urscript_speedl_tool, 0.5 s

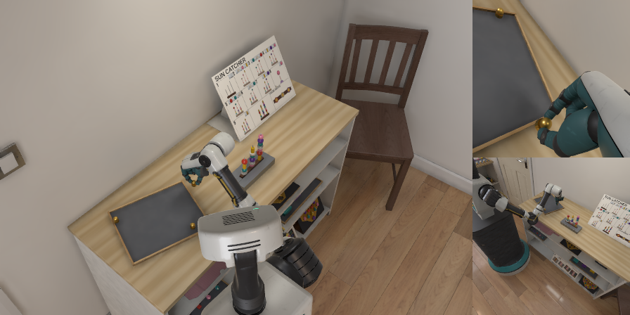R -149 1156 1002, 0 100 0, -95 0 32, 4, tips 15 32 124, 16 59 125, 7 45 63, -10 41 57, -22 41 51. Base. Camera 2063, 0 72 70, 100 0 0

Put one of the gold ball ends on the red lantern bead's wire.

speedl(in_tool([-0.170, -0.153, -0.049, 0.00, 0.00, 0.12]), a=5)
rq_move(255)
set_thumb([0.000, 0.000, 0.000])
set_index([0.000, 0.000, 0.000])
set_middle([0.000, 0.000, 0.000])
set_ring([0.001, 0.005, -0.003])
set_little([-0.001, 0.003, -0.001])
set_base([0.000, 0.000, 0.000])
